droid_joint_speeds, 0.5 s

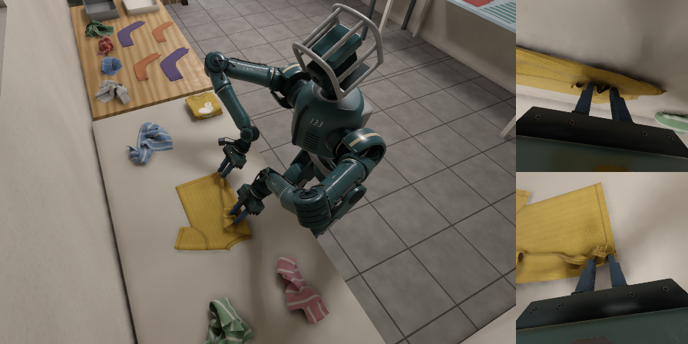R joints 108 29 -129 133 -139 71 -60, 417 -115 888, 61 0 -79, 0 -100 0, 24. L joints 106 27 -128 127 38 -71 119, 452 103 887, 67 0 -74, -1 100 0, 30. Torso joints 367. Base. Camera 651 683 1879, -29 -57 -77, -90 44 1

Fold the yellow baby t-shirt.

[0.00, 0.00, 0.00, 0.00, 0.00, 0.00, 0.00, 0.79, 0.00, 0.00, 0.00, 0.00, 0.00, 0.00, 0.00, 0.76, 0.000, 0.000, 0.000, 0.000]
